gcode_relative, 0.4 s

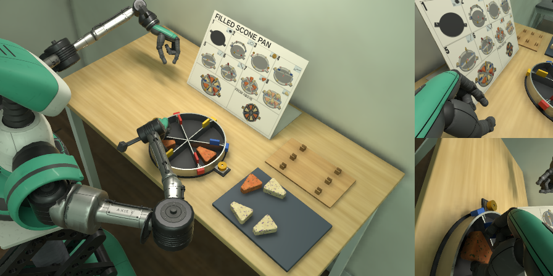R 434 -13 907, 33 -7 -94, 20 98 0, 21, tips 14 20 124, 15 70 125, 7 44 69, -10 41 61, -21 40 56. L 616 283 983, -31 -60 -74, -90 44 2, 9, tips 15 -30 124, 16 -64 125, 6 -43 74, -10 -40 66, -21 -39 60. Base. Camera 64 -899 2002, 35 57 -75, 86 -51 1

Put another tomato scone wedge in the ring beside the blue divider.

T1 G91 G1 X-0.1 Y0.2 Z-13.9 A0.0 B0.0 C0.0 S6.4
T2 G91 G1 X0.0 Y0.0 Z0.0 A0.0 B0.0 C0.0 S9.1
